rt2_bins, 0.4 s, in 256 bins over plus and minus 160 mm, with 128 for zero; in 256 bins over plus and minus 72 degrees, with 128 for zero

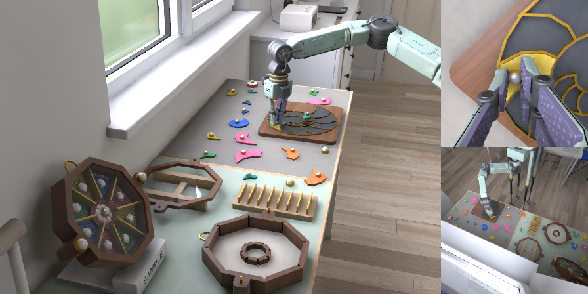R 817 67 42, 0 0 -100, -54 -84 0, 12. Base. Camera 294 1614 756, 39 -80 -45, -90 -43 0

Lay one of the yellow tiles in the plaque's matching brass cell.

0 128 128 128 128 129 128 207 128 128 128
